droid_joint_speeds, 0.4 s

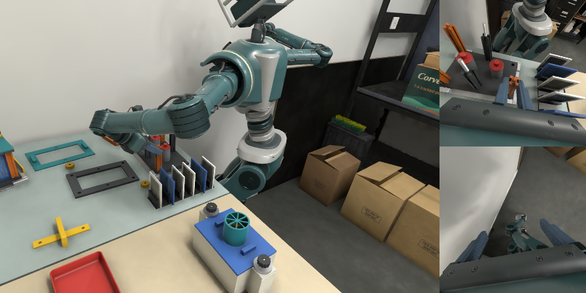R joints 88 143 -68 137 -73 103 -104, 100 -470 216, 0 0 -100, -98 -18 0, 110. L joints 85 101 -106 110 -49 93 62, 206 368 100, -40 -67 -62, -86 51 0, 17. Torso joints 380. Base. Camera -267 1084 613, 29 -82 -49, -92 -39 11

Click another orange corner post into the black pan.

[0.00, 0.00, 0.00, 0.00, 0.00, 0.00, -0.01, 0.00, 0.02, 0.02, 0.03, 0.03, 0.01, 0.04, 0.03, 1.00, -0.001, 0.000, 0.000, 0.000]
